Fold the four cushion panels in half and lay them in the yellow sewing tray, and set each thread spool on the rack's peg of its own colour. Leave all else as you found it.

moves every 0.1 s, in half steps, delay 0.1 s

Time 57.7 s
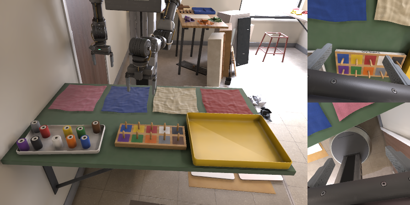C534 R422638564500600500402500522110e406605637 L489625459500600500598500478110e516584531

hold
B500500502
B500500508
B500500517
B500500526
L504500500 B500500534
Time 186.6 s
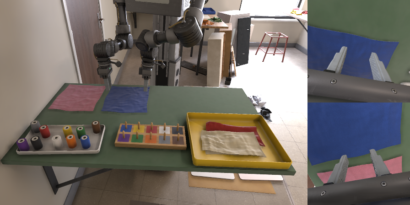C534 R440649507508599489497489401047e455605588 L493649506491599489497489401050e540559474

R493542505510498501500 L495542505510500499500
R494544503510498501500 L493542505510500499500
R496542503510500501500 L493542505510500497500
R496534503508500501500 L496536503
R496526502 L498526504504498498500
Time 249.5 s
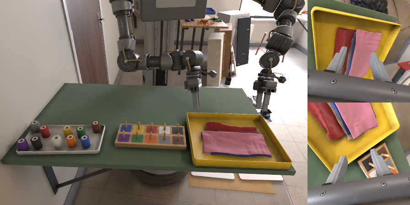C534 R552633439512589457463463415051e473597484 L625634436492590456495456410050e662540511

R446496498505534489500
R446498498506534487497
R446498500506534487500e460498495
R445498502506534487500e461496491
R446498500505534489500e461494493
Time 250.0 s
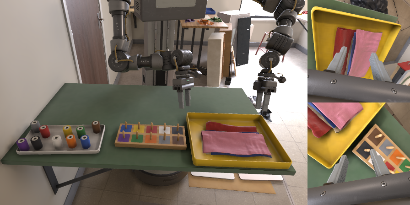C534 R538632439510590458436473428048e463597484 L625634436492590456495456410050e662540511

R446500500505534489500e460496499
R446498500505534489500
R446498500506534487500
R446498500506534487500
R448498500505534489500
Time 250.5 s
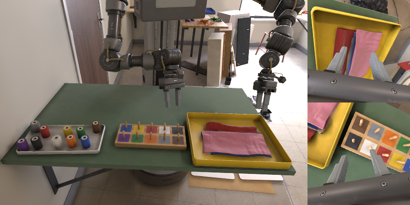C534 R524632439508591460415485450048e452597484 L625634436492590456495456410050e662540511

R448498500505534489500
R450498498505532489500
R458498501505526491500
R464498500503522492500
R474500501503516494500
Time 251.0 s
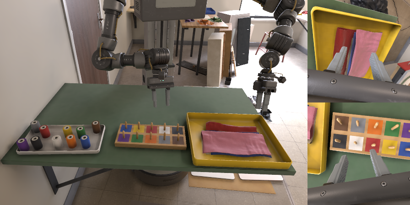C534 R512631439506592462403496475048e444596486 L625634436492590456495456410050e662540511

R480500500502512496500
R490500499500506498500
hold
R500500500500502500500
hold
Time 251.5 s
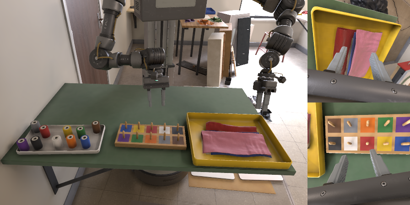C534 R508631439506593463401500484048e441596488 L625633436492590456495456410050e662540511

hold
hold
R484500500500502500500
R464502500500506500500
R436506500500510500500e459498521
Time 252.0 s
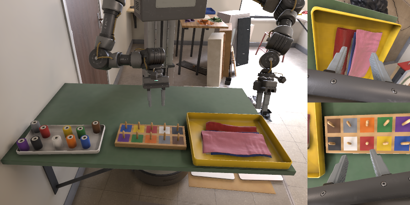C534 R507631439506593463401500485048e440596488 L625634436492590456495456410050e662540511

R415510500500514500500e450498532
R401512500500516500500e446498544
R393512499500518500500e453500553
R393510499500518500500
R391510499500518500500e482516580
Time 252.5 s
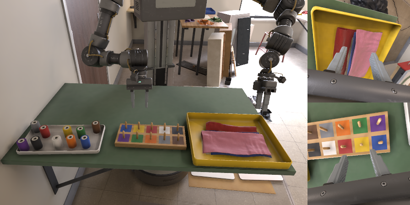C534 R486633439502593463400500496048e429596497 L625633436492590456495456410050e662540511

R393512499500518502500e509526596
R391514499500518502500e527528592
R389512499498520502500e547528580
R391512499500520502500e559528561
R396512498500518502500e569524543
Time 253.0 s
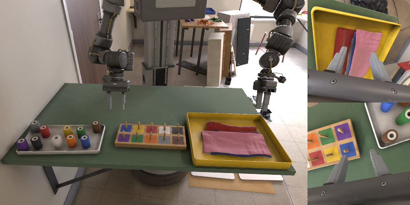C534 R459636438496593463401501512048e433602518 L625633437492590456495456410050e662540511

R405512499500516502500e574520523
R425512501500514502500e557514509
R447508502500510502500e536508498
R472506501
hold
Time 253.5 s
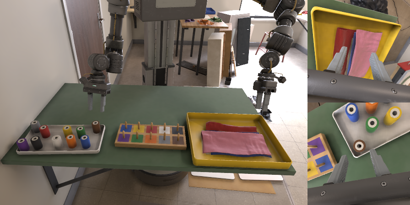C534 R438638439491593464403500524048e448606524 L625634436492590456495456410050e662540511

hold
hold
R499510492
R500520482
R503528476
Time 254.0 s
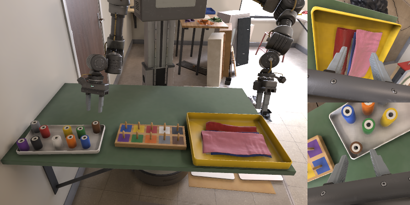C534 R436639438491593464403500525048e451607523 L625633437492590456495456410050e662540511

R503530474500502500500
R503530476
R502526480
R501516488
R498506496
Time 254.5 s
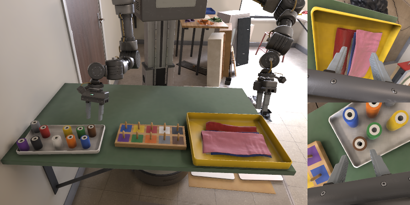C534 R437646432491593464403501526048e473606514 L625634436492590456495456410050e662540511

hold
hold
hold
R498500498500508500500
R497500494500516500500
